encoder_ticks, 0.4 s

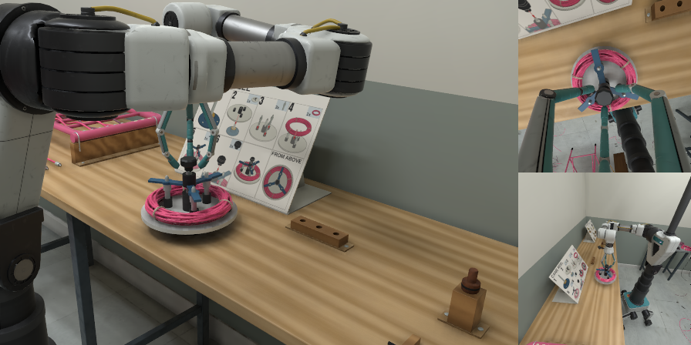R joints 89 32 -83 105 -91 96 40, 453 -37 154, 0 0 -100, -84 -54 0, 47, tips 0 -29 199, 26 15 200, -26 15 200. Torso joints 338. Camera -394 -666 522, 83 44 -35, 48 -88 2
3065,2415,1105,3242,1008,3143,2498,47,0,-29,199,26,15,200,-26,15,200,338

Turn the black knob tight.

3069,2414,1096,3242,1009,3135,1788,47,0,-29,199,26,15,200,-27,15,200,340
